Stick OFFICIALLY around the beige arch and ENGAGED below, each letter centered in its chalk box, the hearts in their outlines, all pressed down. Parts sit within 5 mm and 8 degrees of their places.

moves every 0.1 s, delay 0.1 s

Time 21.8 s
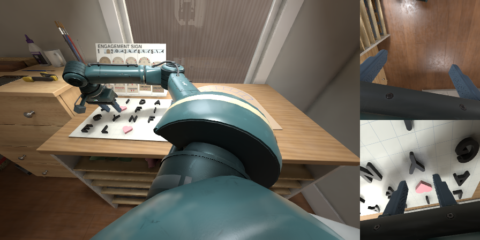C539 R424584368504592539400500509046e495542360 L404518216500600500467500405110e434482150 E428540

R502506500500499501500
R503512499
R502515500500499500500
R500514500
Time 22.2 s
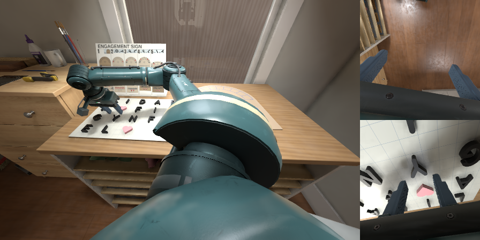C539 R424587368502592539400499508046e496543360 L404518216500600500467500405110e434482150 E428540

R500509500
hold
hold
R500500500499500500460
R500500500499500500460
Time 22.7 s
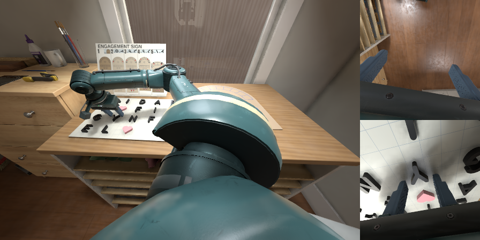C539 R424591368503592539400500508046e496544360 L404518216500600500467500405110e434482150 E428540

R500500500500500500460
R500500500500500500467
hold
hold
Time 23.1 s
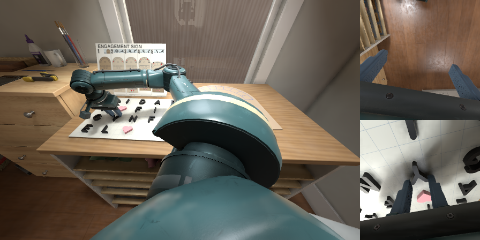C539 R424591368503592538400500508029e496544360 L404518216500600500467500405110e434482150 E428540

R500499500
R502494500
R506487501
R517481505500502500500
R530478509500504500500
